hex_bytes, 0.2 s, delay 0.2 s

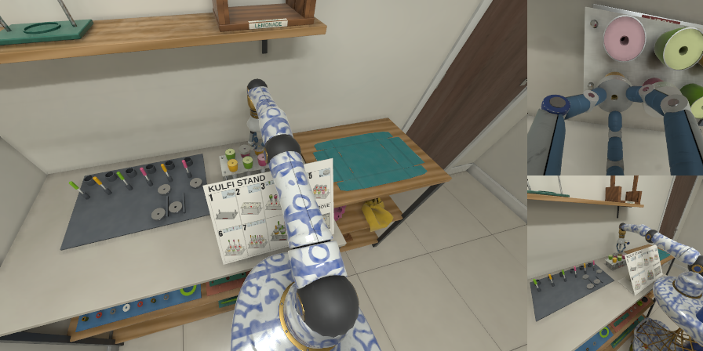R -23 637 718, 0 100 0, -99 0 11, 29, tips 0 -20 146, 21 12 147, -20 12 147. Base. Head -14 50. Camera 764, 0 77 64, 100 0 0

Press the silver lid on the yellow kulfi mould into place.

7FE7FC872800800800EE48008118047F17FF802818803801800800800800800
